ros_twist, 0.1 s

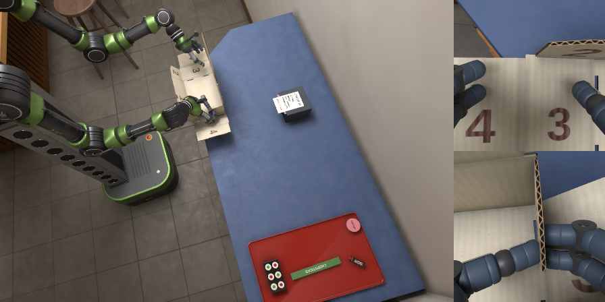R 617 -199 37, 68 -6 -73, -8 -100 1, 0, tips 0 2 124, 12 16 128, -12 16 129. L 652 107 42, 47 -15 -87, -13 -99 10, 76, tips 0 47 146, 12 -45 147, -12 -46 147. Base. Camera 569 -819 1137, 3 35 -93, 94 -33 -9

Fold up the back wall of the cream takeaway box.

right_twist: {linear: {x: 0.000, y: 0.000, z: 0.000}, angular: {x: 0.00, y: 0.00, z: 0.00}}
right_gripper: {position: 0.000}
right_thumb: {thumb_x: 0.000, thumb_y: 0.000, thumb_z: 0.000}
right_index: {index_x: 0.000, index_y: 0.000, index_z: 0.000}
right_middle: {middle_x: 0.000, middle_y: 0.000, middle_z: 0.000}
left_twist: {linear: {x: 0.125, y: 0.129, z: 0.001}, angular: {x: -0.17, y: -0.15, z: -0.06}}
left_gripper: {position: 0.076}
left_thumb: {thumb_x: 0.000, thumb_y: 0.000, thumb_z: 0.000}
left_index: {index_x: 0.000, index_y: 0.000, index_z: 0.000}
left_middle: {middle_x: 0.000, middle_y: 0.000, middle_z: 0.000}
cmd_vel: {linear: {x: 0.000, y: 0.000}, angular: {z: 0.00}}
